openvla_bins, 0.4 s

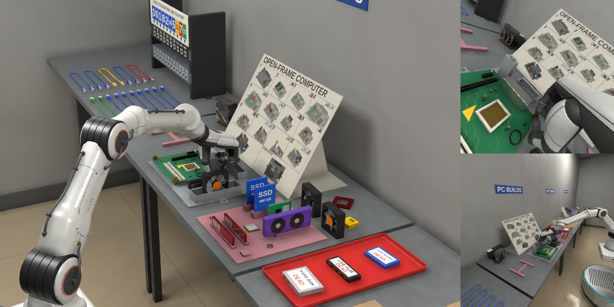R -34 59 2390, 10 86 50, 71 -42 57, 3, tips 24 47 155, 26 81 157, 9 62 99, -14 58 89, -31 58 79. Base. Camera 1888, 0 -91 -42

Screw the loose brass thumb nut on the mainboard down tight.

128 128 128 128 128 128 5 117 131 128 138 125 128 128 128 128 128 128 128 128 128 128 128 128 128
